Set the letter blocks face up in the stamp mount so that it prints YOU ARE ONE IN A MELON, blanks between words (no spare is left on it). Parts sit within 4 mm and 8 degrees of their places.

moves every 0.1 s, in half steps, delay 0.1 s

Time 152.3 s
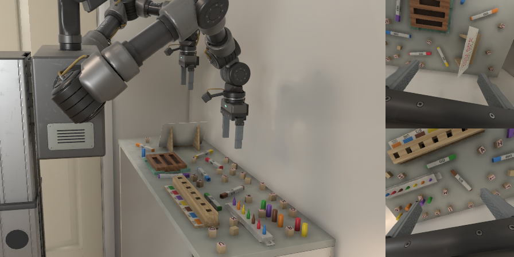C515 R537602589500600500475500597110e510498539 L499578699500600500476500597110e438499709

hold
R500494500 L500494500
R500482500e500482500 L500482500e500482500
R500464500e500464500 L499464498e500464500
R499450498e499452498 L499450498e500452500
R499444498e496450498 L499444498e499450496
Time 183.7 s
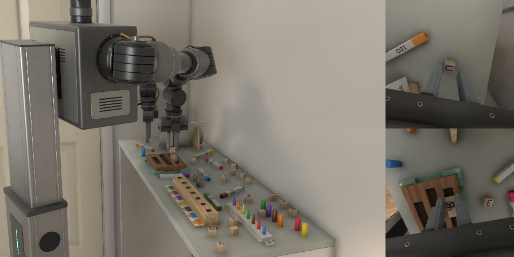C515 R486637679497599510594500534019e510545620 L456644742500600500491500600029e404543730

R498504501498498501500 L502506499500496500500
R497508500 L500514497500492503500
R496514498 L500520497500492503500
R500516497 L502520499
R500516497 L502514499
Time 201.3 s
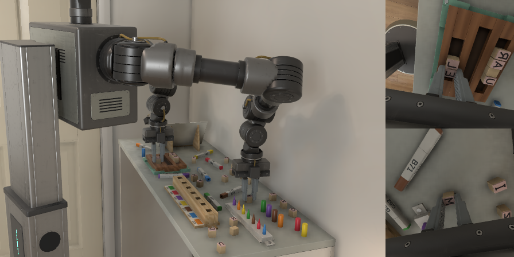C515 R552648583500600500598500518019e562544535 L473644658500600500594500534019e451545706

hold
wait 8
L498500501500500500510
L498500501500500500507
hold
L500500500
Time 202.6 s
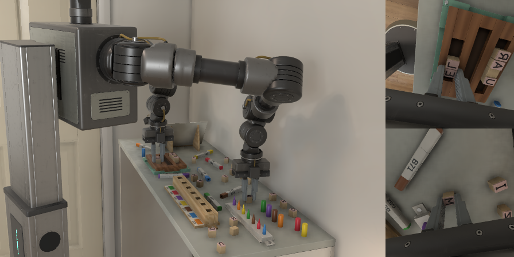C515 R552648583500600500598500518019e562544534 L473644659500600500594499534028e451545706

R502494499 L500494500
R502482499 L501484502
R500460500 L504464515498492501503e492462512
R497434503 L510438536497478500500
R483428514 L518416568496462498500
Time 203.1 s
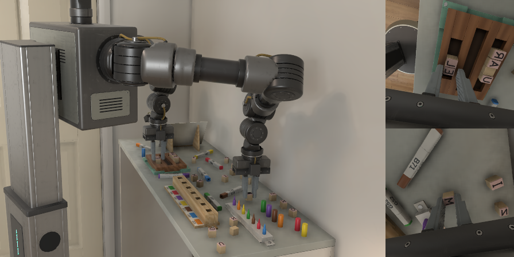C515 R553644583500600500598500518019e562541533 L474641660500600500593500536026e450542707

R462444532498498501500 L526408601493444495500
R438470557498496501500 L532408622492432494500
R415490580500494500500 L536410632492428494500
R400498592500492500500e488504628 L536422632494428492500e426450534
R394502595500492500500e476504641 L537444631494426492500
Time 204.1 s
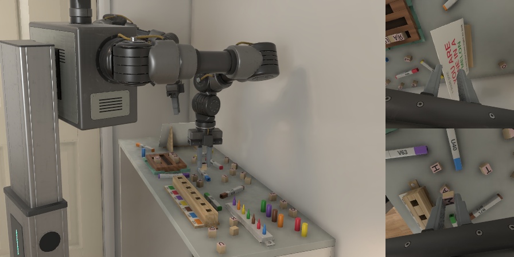C515 R514633618500600500597500526019e552538579 L490610718515599498505501600029e421524725

R393500596501492502500e411484620 L537564631505426490500
R397502595501494502500e404480610 L536584629507428489500
R402502591502494499500e401492594 L534592621506432492500e571572463
R413508579502494499500e411510575 L528590605508440494500e585572452
R433514560 L525580576507454496500e585574436
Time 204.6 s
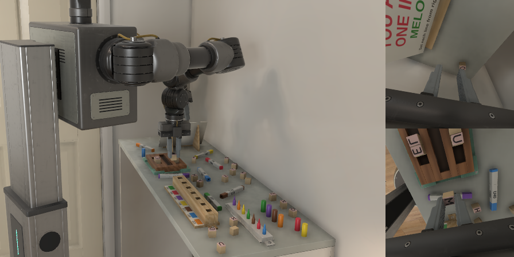C515 R487633643500600499595500532019e529537609 L498626752519597512444501583029e431538721

R454518542501498502500 L518576553506468498500e583580427
R473514523501498502500 L515558530506482498500e562574434
R486510512e488520508 L510538512e537556453
R495506504 L506522500e516532476
Le505512490
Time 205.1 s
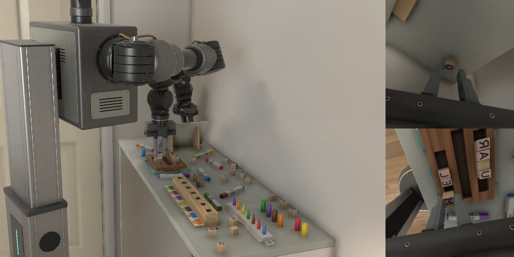C515 R475637653500600500594500534019e516541617 L502642765518596520424500565029e449556706

L502502499
hold
hold
hold
R501506502 L500508497
R503512503 L499514498499502498500
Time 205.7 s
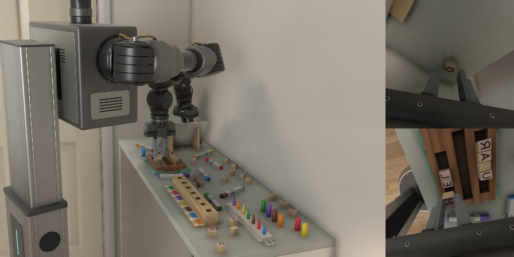C515 R475637653500600500594500534019e516542617 L502643765518596521424500566029e450557705

R501514504 L499520498
R501512504 L498520501
R498512504 L502514499
R497510503 L502508499502500499479
R497508503
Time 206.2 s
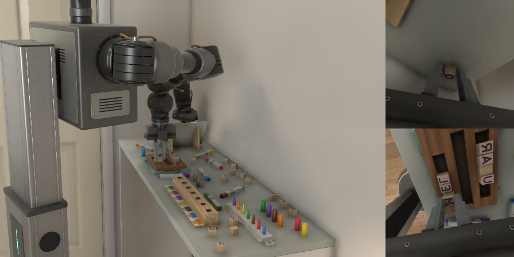C515 R475641654500600500594500534019e515544618 L502647765518596520425501566029e450561703

R498508501 L498500501500500500500
R500510500
R500512500
R502512499
R500510500
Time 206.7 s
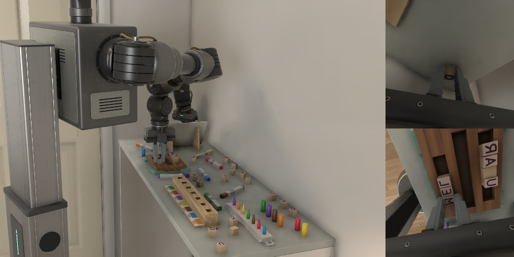C515 R475643654500600500594500534019e514546618 L502647765519596520425501566019e450562703

hold
R500502500
hold
hold
R500502500500500500510
R500502500500500500507
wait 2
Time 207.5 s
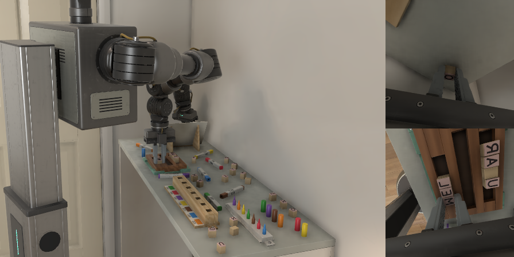C515 R475644654500600500594500534021e514547618 L502647765519596520425501566019e450562703

R502494499 L500494500
R503482497500502500500 L500482500501500502500e495476512
R514462488503508500503 L499460498
R532438473504516502500 L499432496
R556436455507526502500 L494414484498508501500
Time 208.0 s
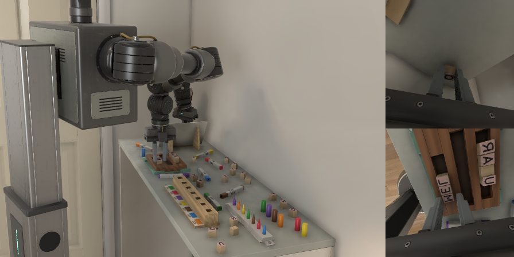C515 R476641654500600500595500532026e516544617 L502644765518596521425500566019e449557706

R575458439510534502500 L489412462498522501500
R587480429511540501500 L481414440500536500500e403422571
R596490424511544501500 L472412414499552498500e391432566
R597496423511546501500 L464412392497566500500e396438551
R603500418513548500500 L458418376498578501500
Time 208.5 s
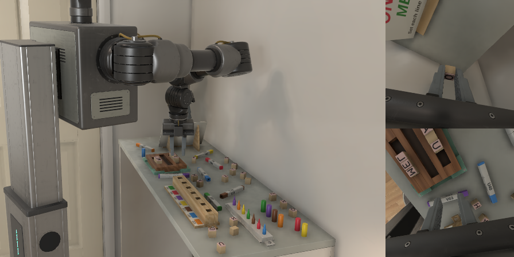C515 R495631639500600509600500502029e539539598 L499622754523596517442499582019e428536723

R607502412513550497500 L454430366498582501500
R609500413513552497500 L455456363497584503500
R608502414512552495500 L452482363497584503500
R609502415512552492500 L450500364497584503500e479486502
R609500415512550492500e529494370 L452508363497584503500
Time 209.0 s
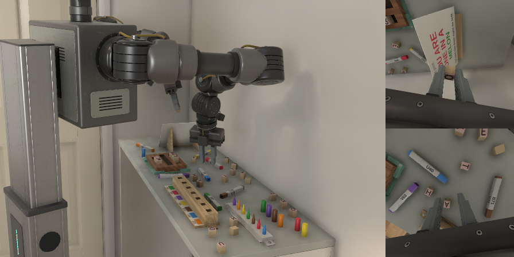C515 R523631617508598519591500458029e558540566 L488607721528596499510499600019e410525729

R609498413511550491500 L452528363497584503500
R612498413509552489500 L453552361497584503500
R611502414509552489500 L455578363497584503500
R610502417508552488500 L455594370498580501500
R609508415507550486500e492500410 L462598390498566501500
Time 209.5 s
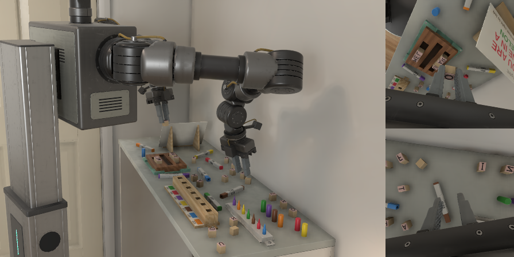C515 R551631595525594521563500422029e562539533 L476616687519596480574499567019e413528728

R603518418507550486500 L469592417498550501500
R588538431504542489500 L480570452498530501500
R565554447504530492500 L490546479500512500500e515528493
R536548472500518494500 L497522497
R514532488 L500506500500500500500
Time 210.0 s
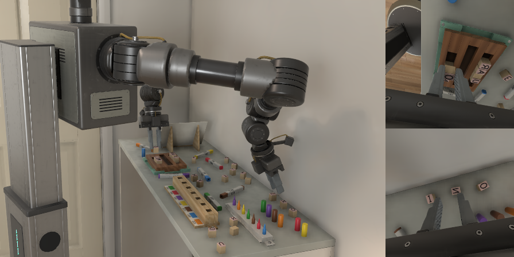C515 R575638576541590512528500404029e560543516 L470635668509596474594500534019e424542725

R501514502
hold
hold
R499500498
hold
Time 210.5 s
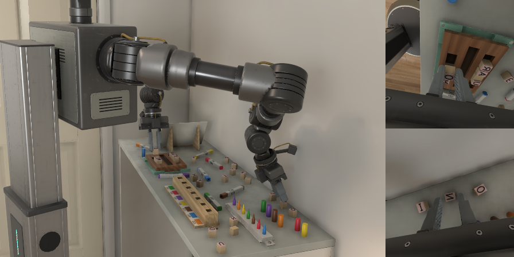C515 R577642575542590511525500403029e560546516 L470636668509596474594500534019e424543724

R500502500 L500504503
R504502502 L500510503
R505506503502500499500 L498516501499500498500
R504510502 L499518498
R503514500 L499518498
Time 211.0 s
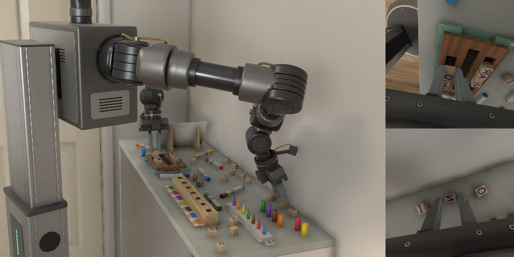C515 R578643575543590511525500403029e560547516 L470639668509596474594500534019e424544724

R503516500 L502514499
R500516500 L500514497
R500512500 L500512497
R500506500500500500479 L500512497
L502508499
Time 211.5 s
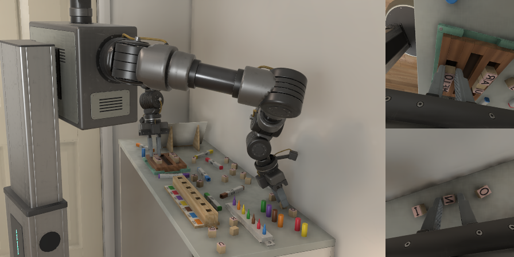C515 R578647575543590511525500403029e559549516 L470642668509596474594500534019e424547724

hold
L500502500
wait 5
L500500500500502500510
L500500500500500500507
hold
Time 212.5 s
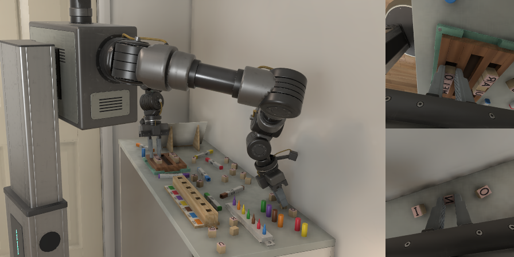C515 R578647575543590511525500403019e559549516 L470643668509596474594500533019e424548724

L499498498500500500500
hold
L500500500
R500494500 L500496500
R500486500 L503484500
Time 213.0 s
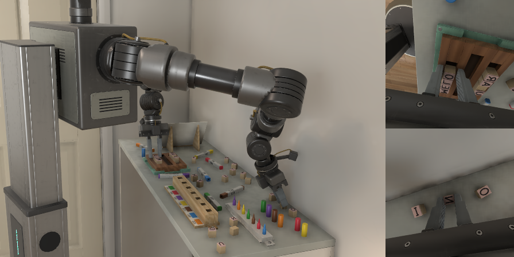C515 R578647575543590511525500403019e559549516 L470643668509596474594500534026e424548724

R500468500 L514464501500494500503
R497442500 L536442506500484500500
R490430506500496500500e503458495 L569440510499472498500e526458494
R474440522500486500500e505462509 L605456516497460497500e543472479
R452464543500474500500 L625480517496452498500e556496471
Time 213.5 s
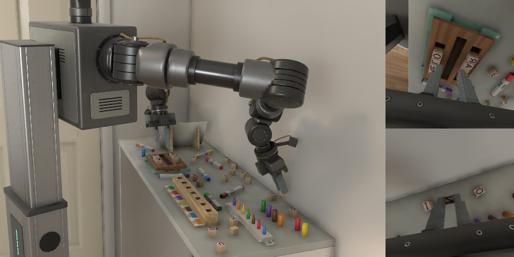C515 R577635576543589513527501404019e560543514 L480632669514596475589500546029e427541723

R425484566500462500500 L636494521496448498500e561508464
R407496582498454501500 L637500523496446495500e563514460
R399500588498450501500 L636500521498446494500e569514452
R396500591500448500500 L636504521498444494500e573518444
R395500589500446500500 L635512520499446496500
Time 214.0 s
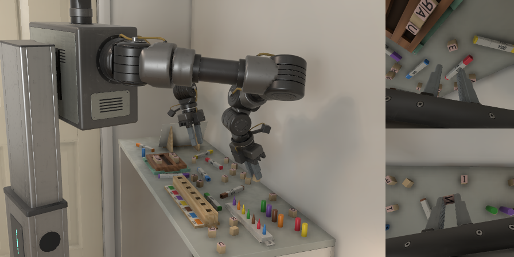C515 R556632595535590526560500420019e562541527 L515631675526595481558500581029e442542714

R395500589501446502500 L622530517499452496500
R396500588501448502500 L597550515499462496500
R398500589501448502500e488510591 L564556511500474497500
R396498591500448500500e485508597 L529542507502486496500
R395498589500448500500e478512595 L508524504
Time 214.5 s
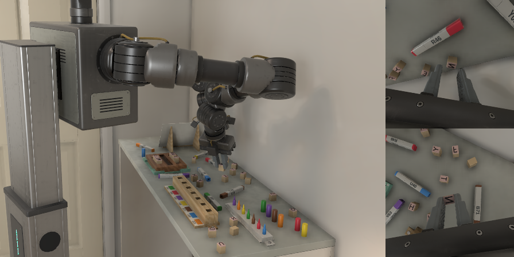C515 R529632617519590540590500457019e561545550 L540640678533594490528501596029e459551697

R395500586500448500500e473516591
R396498588500448500500
R398498589500448500500
R398500587500448500500
R399506585500448500500
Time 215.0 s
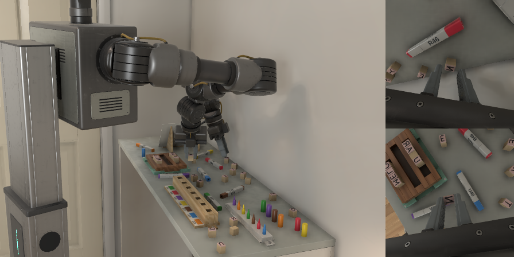C515 R502632640500590544600499502019e553548575 L540642679535593491527500596029e459554695

R408510578501454502500e454512573
R428516561501464502500e460518555
R456518537501478502500e475516532
R480516517500490500500e485516516
R495510504500496500500e495508504
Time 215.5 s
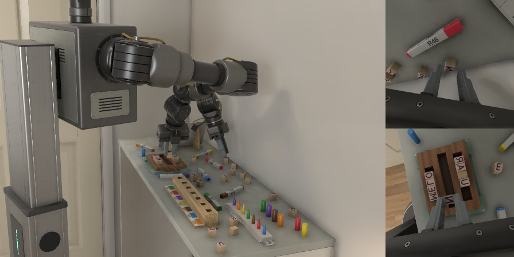C515 R484635656485590541594500533019e542553592 L540642679535593491527500596029e459554695

hold
hold
L500500500
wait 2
R501506502 L500506500
R503512503 L500514500498502501500
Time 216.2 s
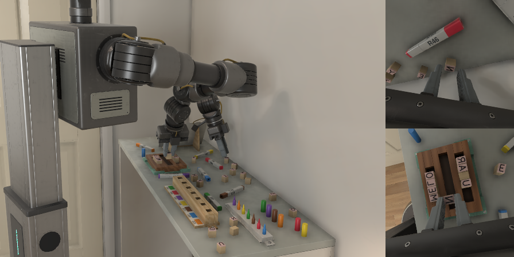C515 R484636656485590541594500534019e542554592 L540642679535593491527500596029e459554695

R501518502 L500520500
R500518500 L500522500
R500518500 L500516500
R500514500 L500508500500500500479
R500512500
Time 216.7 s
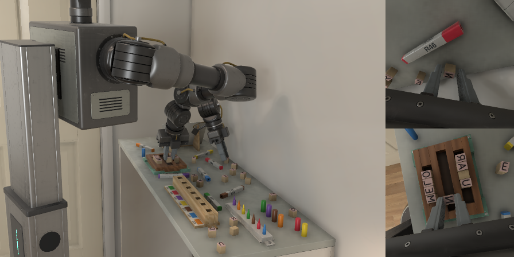C515 R484640656485590541594500534019e541557592 L540647679534593490528500596029e460557693

R499512498
R499510498
R500508500
R500504500
hold
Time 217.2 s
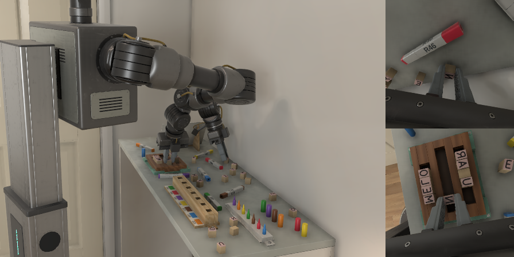C515 R484643656485590541594500534019e541559592 L540647679534593490528500596019e460557693

hold
R500502500500500500510
R500502500499500498507
hold
R500500500500500500500
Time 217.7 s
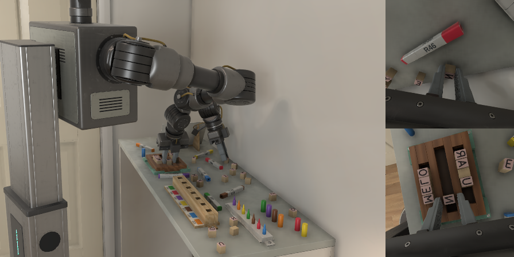C515 R484643656485590541594500534029e541559592 L540647679534593490528500596019e460557693

R499494498 L500494500
R500482497 L502484499
R512464490500500500503 L500464500
R531444471499502498500 L497438500
R554440446497502500500 L485428497501506502500
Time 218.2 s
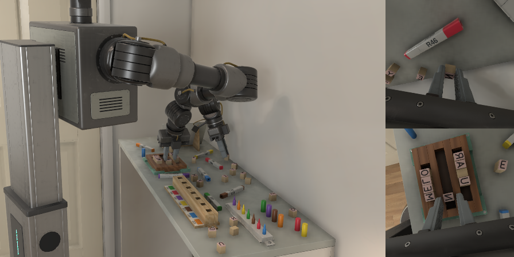C515 R486638655485590541594500534026e542556591 L540642679534593490528500596019e460555694

R577458421496502498500 L461442494501516502500e471454543
R593482403496504498500 L428466493500528500500e451466563
R596494397494504500500 L394486490500540500500e428478576
R588498397494504500500 L372498488498548501500e416486577
R583498393493504498500 L359502488498554501500e415488570
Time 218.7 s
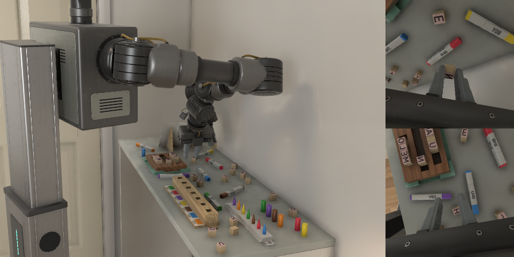C515 R507631633487591539595500531029e556547569 L523632677531594484548499588019e450545707

R573500388495504497500 L358500487498554501500e411490562
R565500382496504498500 L356500485498554501500e415490554
R554500378494504500500 L358502484498554501500e418490546
R544500376494504500500 L361506484498554501500e420492539
R533500375494504500500 L375512488498550501500e437500527
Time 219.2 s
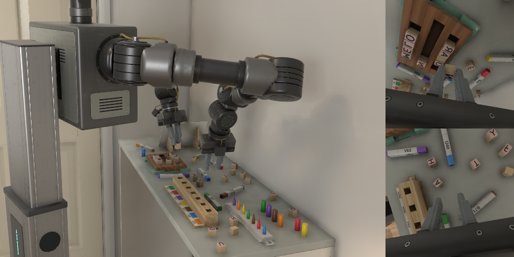C515 R524630603490593535596500527029e562543534 L487632674521593471583499556019e427542723

R522500371494504500500 L399520492498540501500e449502520
R511500368493504498500 L432522494498526501500e469510510
R501500362495504497500 L465516496
R493502356496504498500 L489510499501504502500
R482502352494504500500
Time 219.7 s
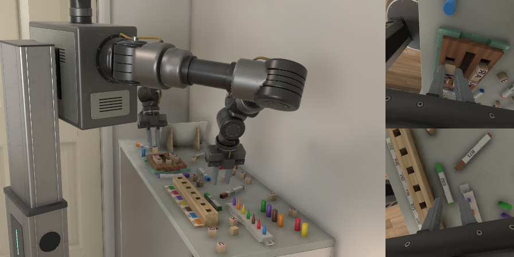C515 R528630569493595531597499524029e554541497 L469636672512593466594500534019e415543728

R475504353494504500500
R471512354494504500500
R470528368494504500500
R475550393e405492428
R485556429497502500500
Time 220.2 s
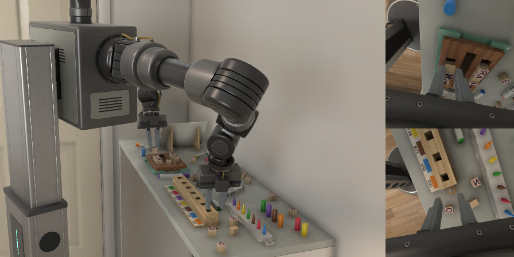C515 R521634533494596528598500521029e526539461 L468636672512594467594500534019e416543727

R496544464
R500526487
hold
hold
hold
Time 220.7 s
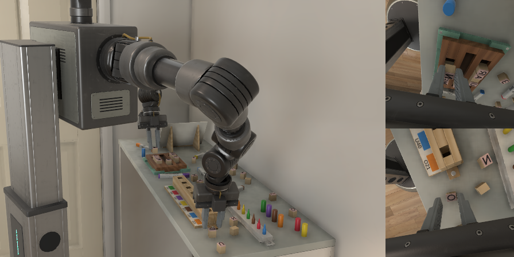C515 R520642526495596527598500520029e520539457 L469636672512594467594500534019e416543727

hold
hold
hold
hold
R500500503
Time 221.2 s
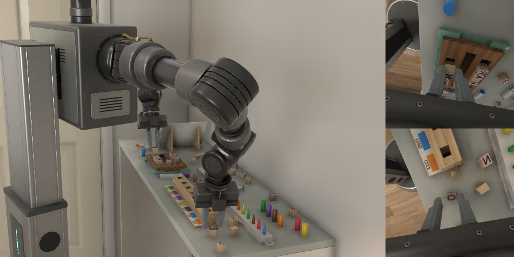C515 R520642526495596527598500520029e520539457 L469636672512594467594500534019e416543727

hold
hold
hold
R502500499500502500500 L500506500
R503502497 L499512498499500498500
R505508496500502500500e510494505 L499514498
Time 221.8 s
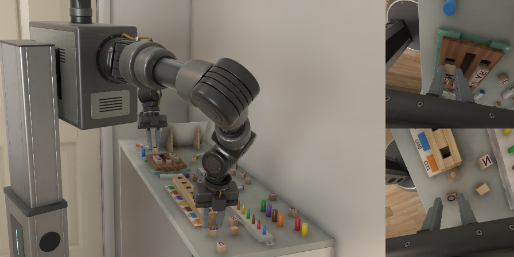C515 R520642526495596527598500520029e520539457 L469636672512594467594500534019e416544727

R503516497500502500500 L502514499
R502520499 L502512496
R502520499 L502510496
R500514500 L500508497
R500506500500500500479 L499508498
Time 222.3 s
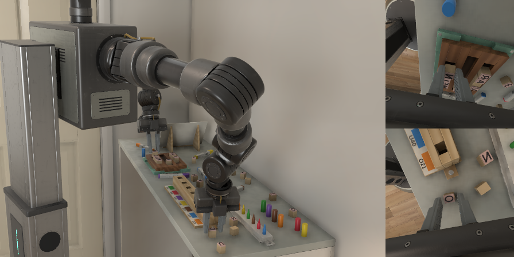C515 R521646526495596527598500518029e523539459 L469640671512593466594500534019e416546727

R500502500 L498510501
L498512501
L500512500
L502510499
L500506500
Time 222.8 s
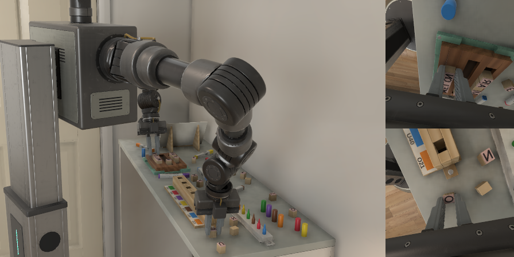C515 R521647526495596527598500518019e523539459 L469642671512593466594500534019e416548727

L500502500
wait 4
R499500498
hold
hold
hold
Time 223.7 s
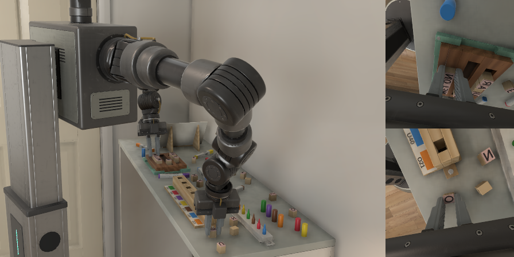C515 R521647525495596527598500518019e523539459 L469643671512593466594500534019e416549727

L500500500500500500510
L500500500500500500507
hold
hold
R500498500
R500488500 L500492500
